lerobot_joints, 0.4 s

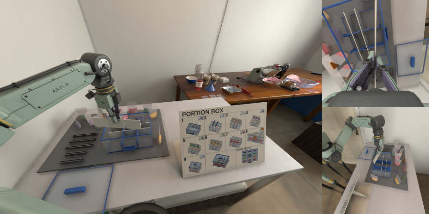R joints -66 114 72 107 -118 -99 67, 654 46 197, 0 1 -100, -91 41 0, 2. Torso joints 618. Base. Camera 238 -30 542, 75 -27 -60, -34 -94 0
{"j1.pos": -65.6, "j2.pos": 113.8, "j3.pos": 72.0, "j4.pos": 106.7, "j5.pos": -118.0, "j6.pos": -99.1, "j7.pos": 67.2, "grip.pos": 2, "t1.pos": 617.6, "forward.pos": 0.0, "left.pos": 0.0, "turn_left.pos": 0.0}

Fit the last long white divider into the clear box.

{"j1.pos": -62.2, "j2.pos": 113.9, "j3.pos": 72.3, "j4.pos": 110.1, "j5.pos": -118.7, "j6.pos": -97.0, "j7.pos": 62.6, "grip.pos": 0, "t1.pos": 618.2, "forward.pos": -0.2, "left.pos": 0.0, "turn_left.pos": 0.0}
